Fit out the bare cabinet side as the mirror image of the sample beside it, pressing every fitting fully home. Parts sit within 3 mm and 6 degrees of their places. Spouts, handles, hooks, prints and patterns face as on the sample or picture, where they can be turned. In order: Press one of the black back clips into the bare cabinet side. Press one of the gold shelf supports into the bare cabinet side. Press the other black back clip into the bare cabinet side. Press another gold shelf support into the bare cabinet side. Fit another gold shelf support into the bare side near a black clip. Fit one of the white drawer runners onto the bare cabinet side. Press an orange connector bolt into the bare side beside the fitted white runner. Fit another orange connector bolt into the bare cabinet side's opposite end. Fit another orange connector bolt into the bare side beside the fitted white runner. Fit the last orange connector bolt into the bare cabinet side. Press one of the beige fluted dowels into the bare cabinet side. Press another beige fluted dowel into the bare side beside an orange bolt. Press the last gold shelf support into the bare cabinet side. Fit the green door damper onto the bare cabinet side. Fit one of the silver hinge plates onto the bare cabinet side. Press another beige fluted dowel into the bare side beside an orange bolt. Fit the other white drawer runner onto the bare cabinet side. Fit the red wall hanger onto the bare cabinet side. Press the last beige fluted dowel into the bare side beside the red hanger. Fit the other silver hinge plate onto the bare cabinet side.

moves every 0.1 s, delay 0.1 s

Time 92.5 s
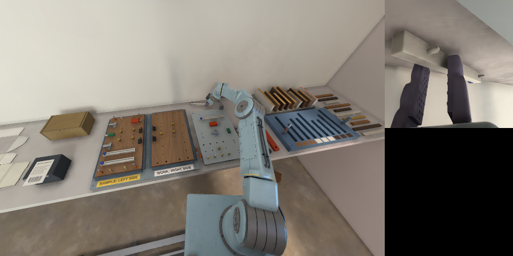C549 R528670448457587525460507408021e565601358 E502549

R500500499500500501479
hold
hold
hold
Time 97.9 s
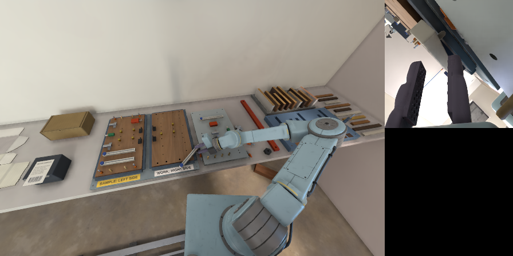C549 R510662343415552496551579466025e624599326 E502549

R501495500499501497500
R500490500499501495500
R500487499498502489500
R500487498497503484500e465435500
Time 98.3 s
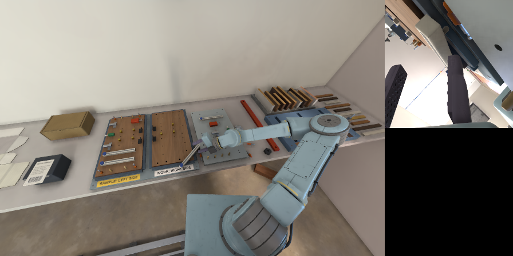C549 R510659343418557496555576464060e619586326 E502549

R499488496497503480500e457432497
R499489494497504478500e448433494
R498490493497505477500e443437491
R497492491497505475500e436443489
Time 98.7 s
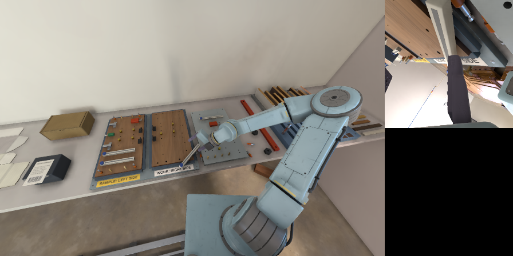C549 R510654341440580497573554458064e597557323 E502549

R496494488498506471500e429450488
R495496486499507469500e429460488
R495498486500508471500e433472490
R496500489500507476500e444483493
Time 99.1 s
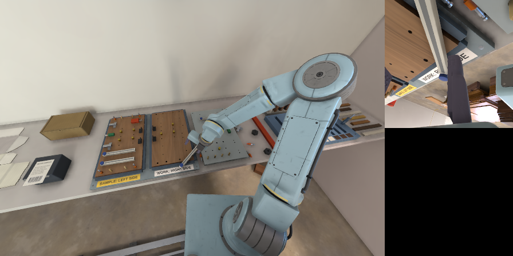C549 R508652335483599499584514448064e568540318 E502549

R497500492500504484500
R499501496500502491500
hold
hold
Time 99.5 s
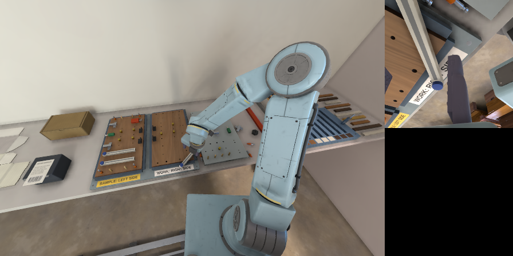C549 R508652333499600499583500444064e557537317 E502549

hold
R495501502500501500460
R490502504499502500460
R488505505498502501460
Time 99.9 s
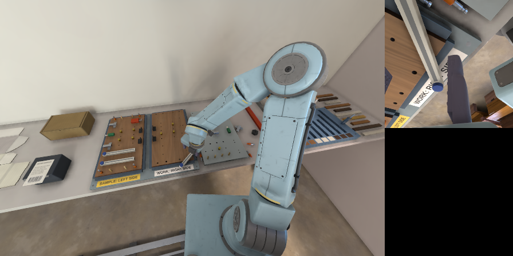C549 R506652334499600499582500443064e556538319 E502549

R489507505
R492511503499501501500
R496515501
R499517501500500500460
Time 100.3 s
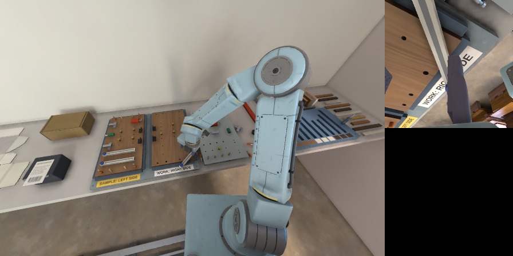C549 R502657335498600497581500441052e553542324 E502549

R500515500
R499511500
R498507501
hold
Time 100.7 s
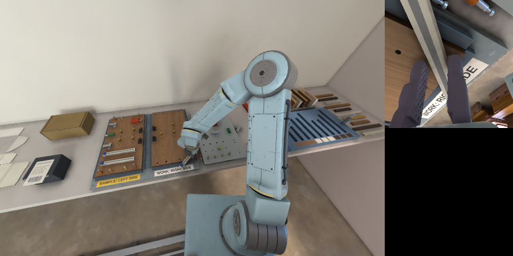C549 R502662335499600497581499442022e550545328 E502549

hold
R500500500500500501478
hold
R500500500500500500500
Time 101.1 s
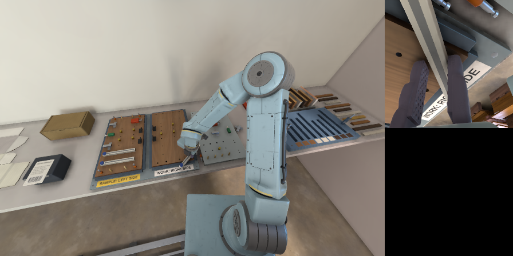C549 R502663336498600497581500441016e550545328 E502549

hold
hold
hold
hold
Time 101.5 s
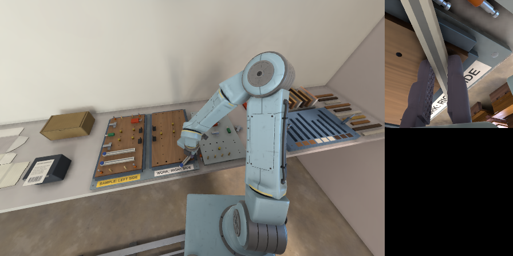C549 R502663336498600497581500441014e550545328 E502549

hold
R500497500500504500500
R500493500500508500500
R499491501500517499500
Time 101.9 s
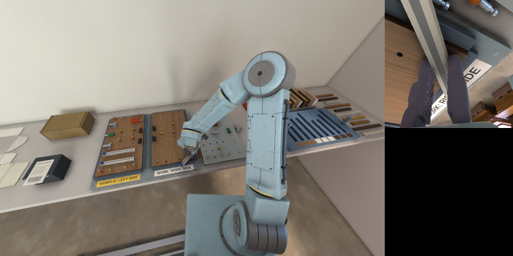C549 R502661336498600497576500435014e550544327 E502549

R497491501500527499500
R495492501500534499500
R495492502500537499500
R494494503499538499500
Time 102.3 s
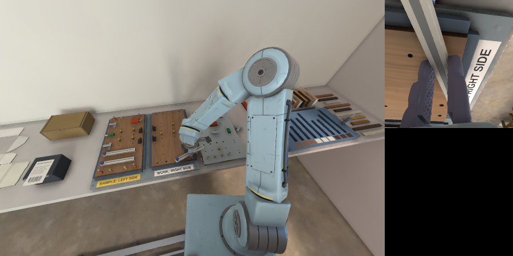C549 R500658336499600498540498408014e547540322 E502549

R492495503499539499500
R491496503500540499500
R491496503500539499500
R492497504500539499500e489497495
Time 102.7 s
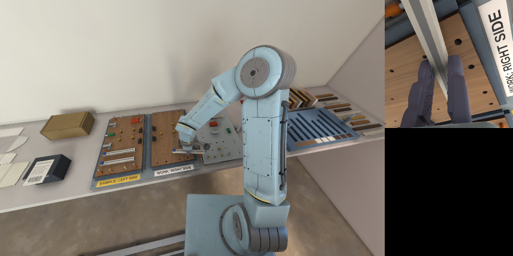C549 R496656338499600498481497402014e541538318 E502549

R491497504500540499500
R491498503499540500500
R491499503500539500500
R491499504500539499500
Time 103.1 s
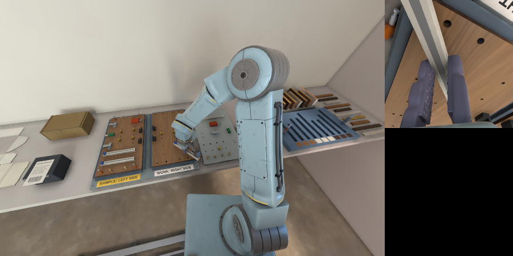C549 R492655339499600498424498436014e535537316 E502549

R490499504500540499500
R491499503500540500500
R490500504500539500500
R490500504499540499500
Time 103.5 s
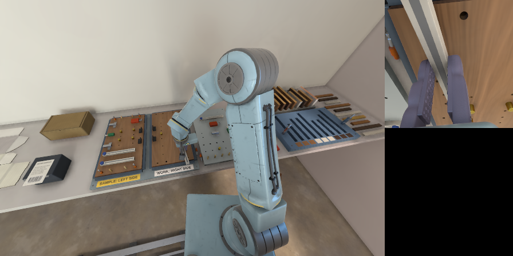C549 R488655341499600499401499483014e528537313 E502549

R491501503499539499500
R491501503500540500500
R490501503500540500500
R490502504500540500500
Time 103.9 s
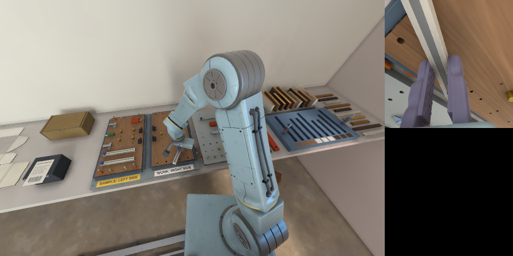C549 R484655342499600499409500542014e520538310 E502549

R491502504500539500500
R491503503500539500500
R491503503500539500500
R493504503500535500500e487504497
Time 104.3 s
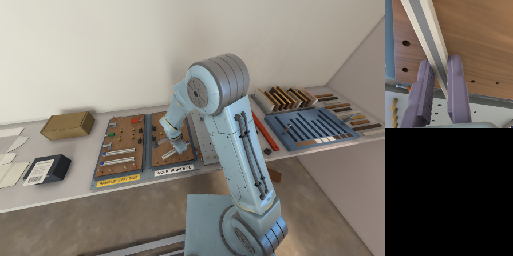C549 R480657344500600499449500586014e513539307 E502549

R495504502500531500500e489504499
R497504502500521500500
R498503501500511500500
R500502500
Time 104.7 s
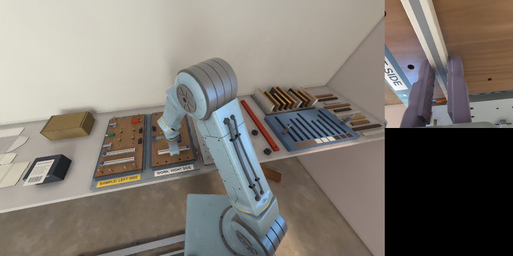C549 R479659345500600500480500598014e509541307 E502549

R500501499500501500500
hold
hold
R501502500500500499500
R501505500
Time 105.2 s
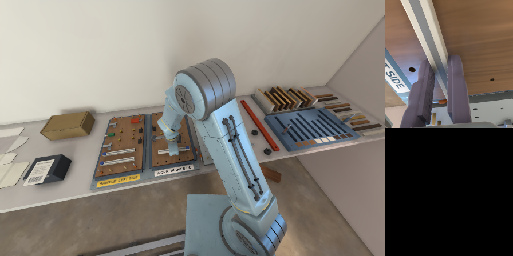C549 R479659344500600500481500598014e508541307 E502549

R501505500499500499500
R501504500
R500503500500500500500
R500504500
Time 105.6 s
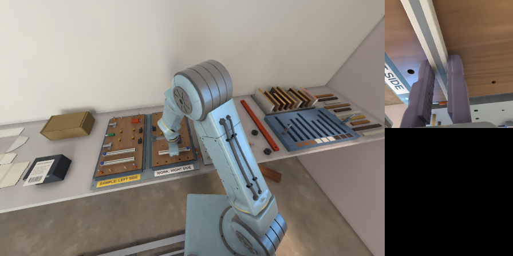C549 R479661344502600499481501598014e507542308 E502549

R500506500
R500507500
hold
hold
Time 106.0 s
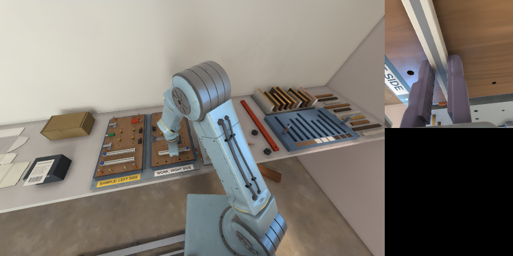C549 R479661345502600499481501598014e507542308 E502549

R500503500
R500499500
R500496500
R500494500
hold
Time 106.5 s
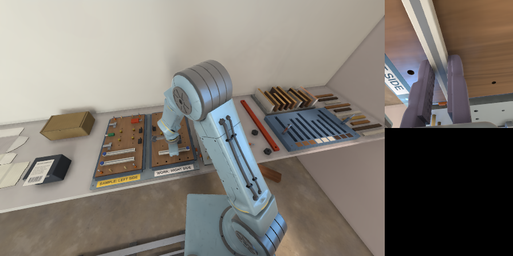C549 R479660344501600499481501598014e508541307 E502549

hold
hold
R501501500
R501503500500500501500
R500503500
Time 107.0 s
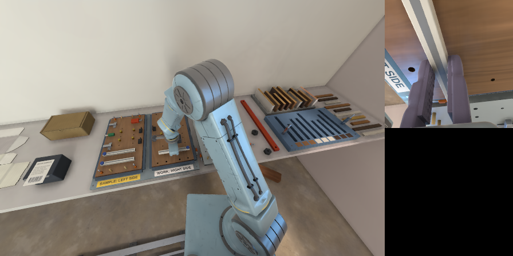C549 R479660344501600499481501598014e508541308 E502549

R500503500
R500503500
R500503500
R500505500
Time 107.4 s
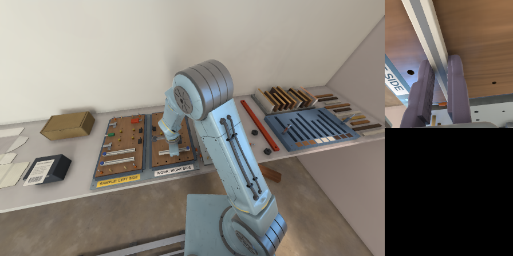C549 R479661344501600499481501598014e508542308 E502549

R500507500
hold
hold
R500503500
R500499500
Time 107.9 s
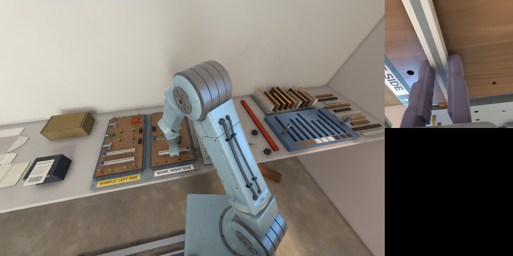C549 R479661344501600499481501598014e508542308 E502549

R500496500
R500494500
hold
hold
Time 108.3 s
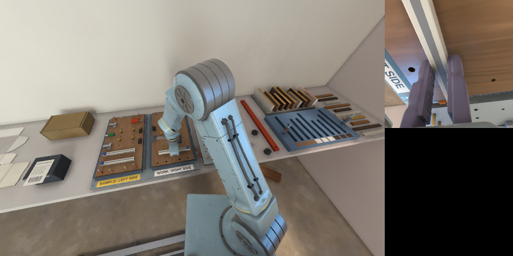C549 R479659344500600499481501598014e509541307 E502549

hold
R500501500
R501502501500499500500
R501503501
R500503500
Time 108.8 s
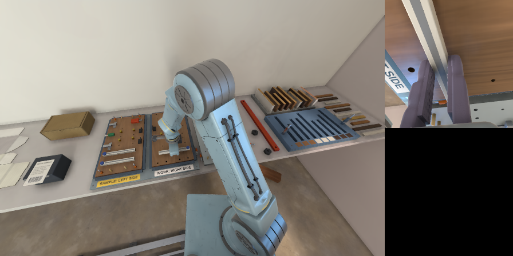C549 R479660344500600499480501598014e508541308 E502549

R500503499
R500503500
R500504500
R500506500500500501500
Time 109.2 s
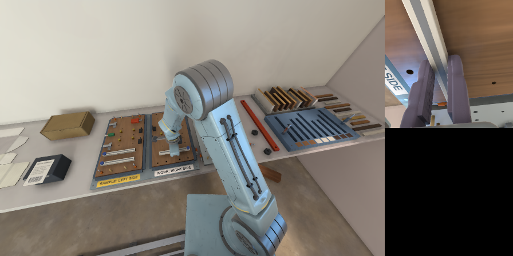C549 R479661344501600499480501598014e508542308 E502549

hold
R500507500
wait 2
R500502500
R500499500
R500496500
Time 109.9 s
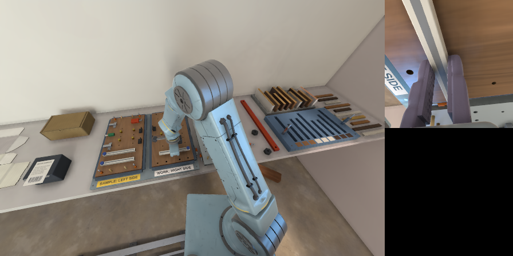C549 R479661344500600499480501598014e508542308 E502549

R500494500
hold
hold
hold
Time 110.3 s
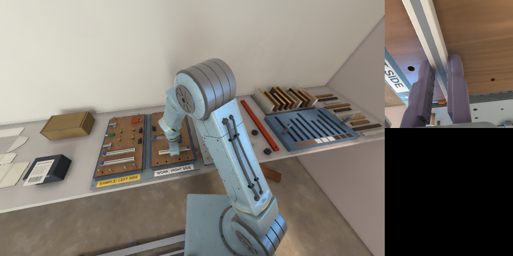C549 R479659344500600499480501598014e509541307 E502549

R499501500
R498502500
R498503500
R499503500
R500503500
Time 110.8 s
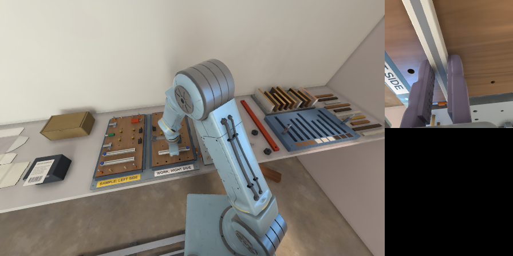C549 R479660344500600499480501598014e508542308 E502549

R500503500
R500504500
R500506500
hold
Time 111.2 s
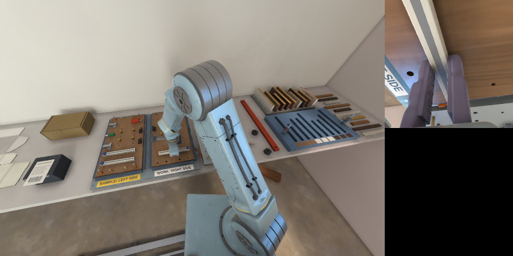C549 R479661345500600499480501598014e507542308 E502549

hold
R500502500
R500499500
R500496500
R500494500
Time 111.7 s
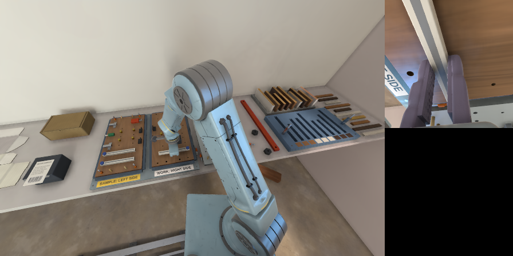C549 R479660344500600499480501598014e508541308 E502549

R500496500
hold
hold
R501501500
R501502501501500500500
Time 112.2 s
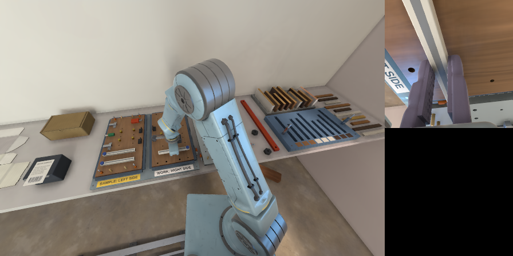C549 R479659344500600499480501598014e509541307 E502549

R501503501
R500503500
R500503500
R500504500
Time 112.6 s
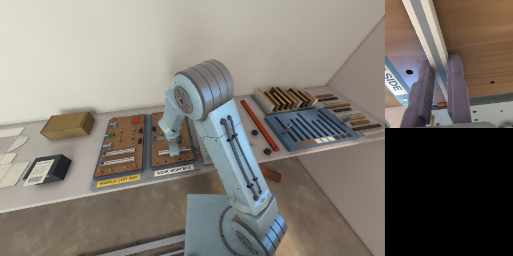C549 R479661345500600500480500598014e508542308 E502549

R500505500
R500506500
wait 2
R500502500
R500498500
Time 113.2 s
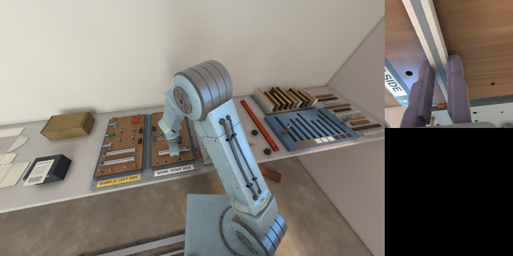C549 R479661345500600500480500598014e508542308 E502549

R500496500
R500494500
hold
hold
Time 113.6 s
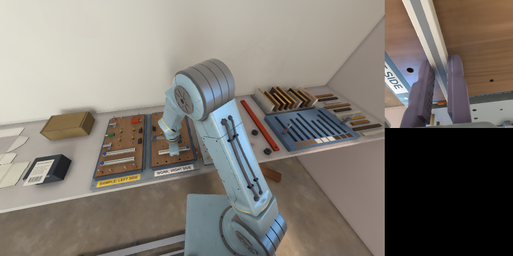C549 R479659345500600500480500598014e508541307 E502549

hold
R500501499
R500502498499500500500
R500503499
R500503500
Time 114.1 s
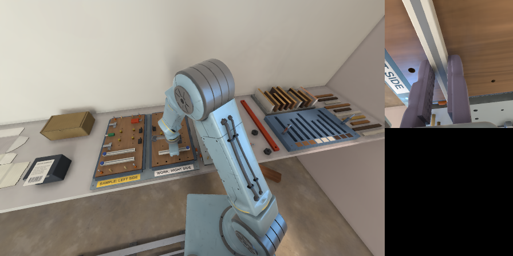C549 R479660344500600499480501598014e508541307 E502549

R500503500
R500503500
R500504500
R500505500
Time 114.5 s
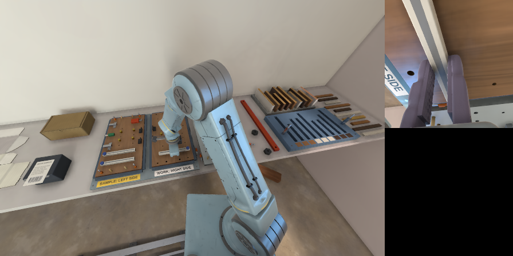C549 R479661344500600499480501598014e508542308 E502549

R500506500
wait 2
R500502500
R501498500
R501495500
R500494500
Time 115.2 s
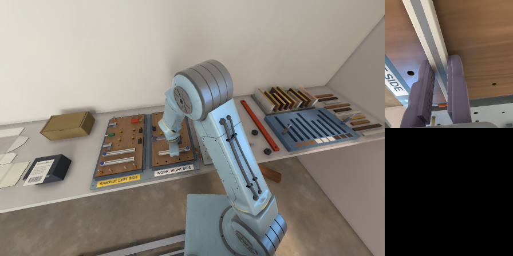C549 R479660344500600499480501598014e508541307 E502549

hold
R500499500
hold
hold
R497500500
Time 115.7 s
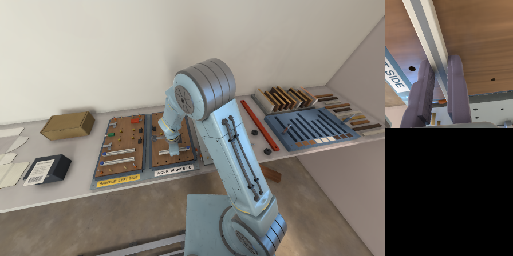C549 R479659344500600499480501598014e509541307 E502549

R495501500
R496502500
R499502500
R500502500
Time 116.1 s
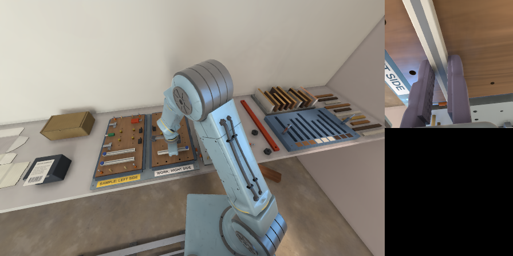C549 R478660344500600499480501598014e508541307 E502549

R500503500
R500504500
R500503500
R500504500
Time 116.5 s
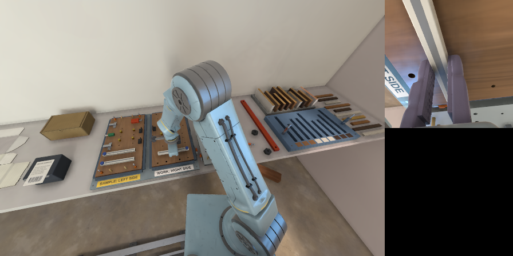C549 R478661344500600499480501598014e507542308 E502549

R500505500
hold
hold
hold
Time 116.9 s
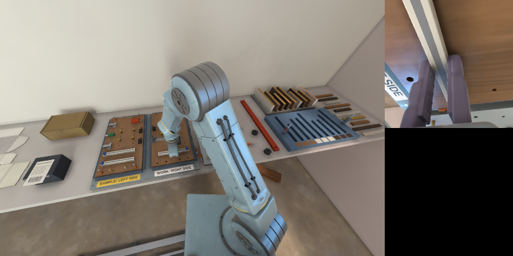C549 R478662344500600499480501598014e506543308 E502549

R500503500
R500507499
R501510499
R501512499
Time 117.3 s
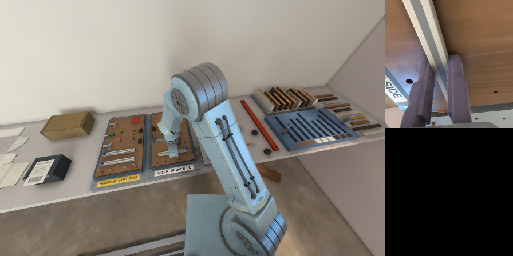C549 R478663344500600499480501598014e506544309 E502549

R501515499
R501518498
R501519498
R501518498500500499500
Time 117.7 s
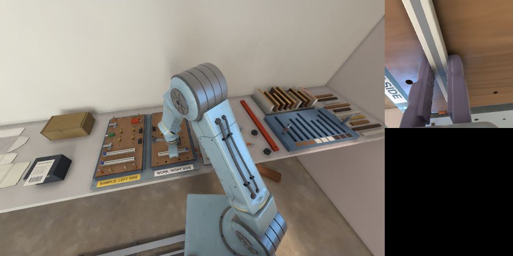C549 R478664345499600499480500598014e506544310 E502549

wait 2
R500509499
R500502500500500500500
R500500500
R500500500500500500510
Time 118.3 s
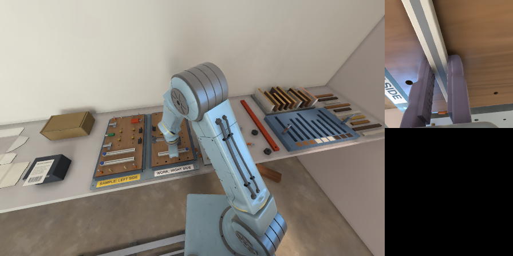C549 R478663344499600499480500598014e506543309 E502549

R500500500500500500506
hold
hold
hold
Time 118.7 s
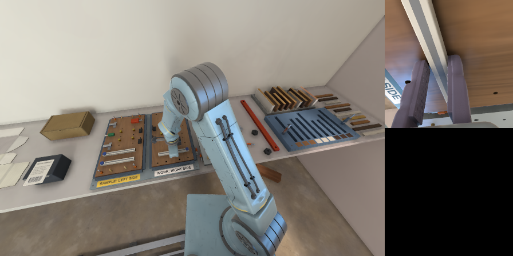C549 R478664344499600499480500598020e506543309 E502549

hold
R500494500e505497499
R501488501500499500500e510493497
R508483502501492501500
R516482503501483502500
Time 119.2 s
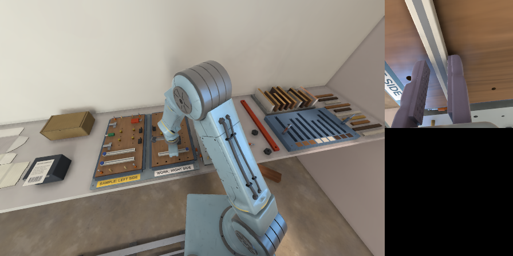C549 R478660344499600500478500598020e510541308 E502549

R530484503501475504500
R540487504502470504500
R544490505503469504500
R543494504503470504500
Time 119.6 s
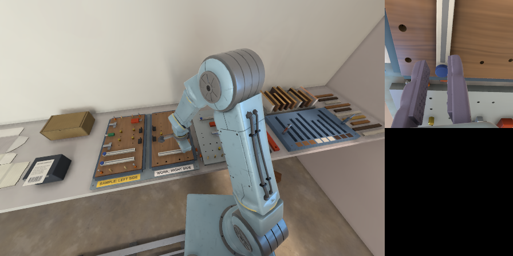C549 R492653346493600501443496582020e528534309 E502549

R543496504503471504500
R541497504504473503500
R540498504504474503500
R540498505504474503500
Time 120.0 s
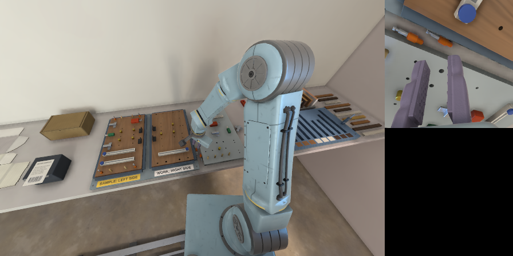C549 R510651348486599501415488551020e546532310 E502549

R541499504505473503500
R541500504505473503500
R541500504505473503500
R542500504506472503500e550507495
